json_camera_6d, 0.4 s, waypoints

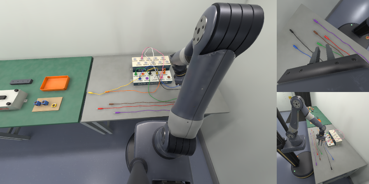R 308 -31 699, 44 66 61, -52 74 -42, 23. Base. Camera 740, 0 -50 -87
{"arm": {"position": [0.308, -0.031, 0.699], "rotation": [0.730, 0.137, -0.669, -0.524, 0.742, -0.419], "gripper": 0.023}, "base": [0.000, 0.000, 0.000]}

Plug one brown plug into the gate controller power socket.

{"arm": {"position": [0.349, -0.002, 0.712], "rotation": [0.748, -0.125, -0.652, -0.276, 0.836, -0.475], "gripper": 0.023}, "base": [0.000, 0.000, 0.000]}
